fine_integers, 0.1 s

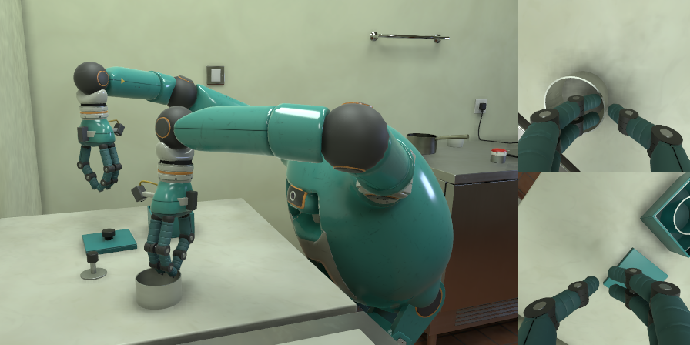R 613 -115 117, -1 2 -100, -68 73 2, 10, tips 0 -14 145, 12 13 146, -12 13 146. L 521 228 46, 9 8 -99, -73 -67 -12, 8, tips 0 13 145, 12 -11 147, -12 -12 147. Base. Camera 661 956 375, -37 -90 -22, -93 38 1
61267,-11474,11708,-11511,29211,314,975,0,-1387,14510,1151,1295,14636,-1152,1302,14647,52125,22798,4561,-27713,12229,-816,794,0,1323,14531,1151,-1150,14697,-1151,-1212,14677,0,0,0

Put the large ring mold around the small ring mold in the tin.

61266,-11477,11710,-11510,29214,311,975,0,-1346,14505,1152,1221,14629,-1152,1281,14640,52148,22785,4555,-27712,12234,-829,0,0,823,14531,1151,-550,14697,-1151,-712,14677,-22,10,0
